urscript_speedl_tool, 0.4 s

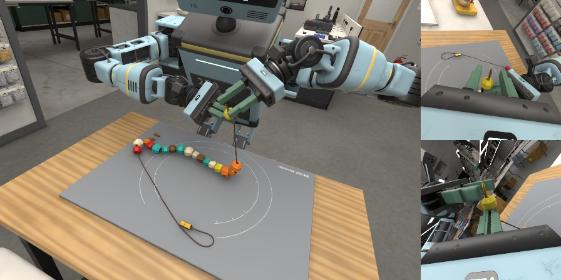R 86 274 518, 75 -1 -66, -50 64 -58, 4. L 68 232 493, -75 60 -27, -49 -25 84, 39. Base. Camera 475, 6 56 83, 99 -11 0

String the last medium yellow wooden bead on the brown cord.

speedl(in_tool([0.000, 0.000, 0.000, 0.00, 0.00, 0.00]), a=5) # right
rq_move(255) # right
speedl(in_tool([0.000, 0.000, 0.000, 0.00, 0.00, 0.00]), a=5) # left
rq_move(254) # left
set_base([0.000, 0.000, 0.000])
